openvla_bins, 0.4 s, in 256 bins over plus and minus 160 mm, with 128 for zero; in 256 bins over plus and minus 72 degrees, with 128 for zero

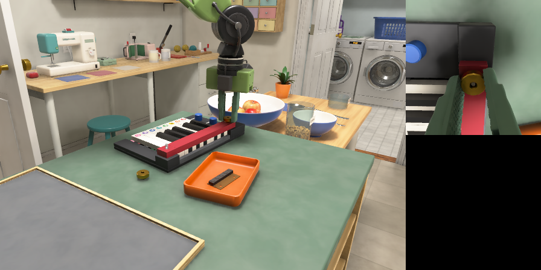R 66 -36 814, -1 93 38, 91 16 -38, 23. Camera 1158, 1 -93 -37

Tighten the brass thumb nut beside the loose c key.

128 128 128 127 186 151 25
